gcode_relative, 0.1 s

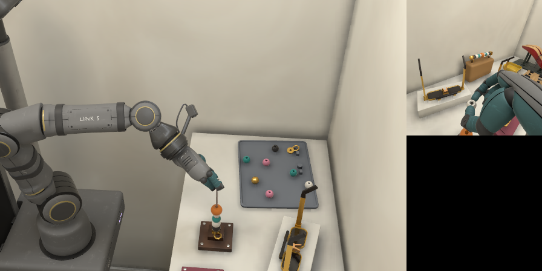R 466 -66 1010, 56 21 -80, 42 -91 6, 5, tips 14 26 91, 15 49 92, 6 37 53. Base. Camera 489 -868 1824, -6 76 -65, 100 7 0

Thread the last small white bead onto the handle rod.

G91 G1 X0.2 Y0.3 Z-8.8 A0.0 B0.0 C0.0 S0.0
